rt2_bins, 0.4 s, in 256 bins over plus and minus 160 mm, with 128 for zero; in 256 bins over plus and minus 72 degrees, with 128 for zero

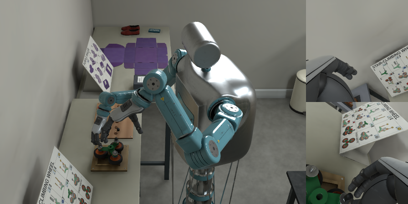R 472 -222 106, 0 1 -100, 74 68 1, 14, tips 15 31 125, 24 60 126, 6 59 126. L 464 328 592, 0 0 -100, -100 0 0, 96, tips 15 12 123, 21 -106 124, 4 -106 125. Base. Camera 668 1327 1437, -24 -78 -58, -96 29 0

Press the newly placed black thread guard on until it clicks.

0 128 128 131 128 128 128 208 128 132 128 128 125 128 128 126 128 128 128 128 128 128 128 0 128 128 128 128 128 128 128 128 128 128 128 128
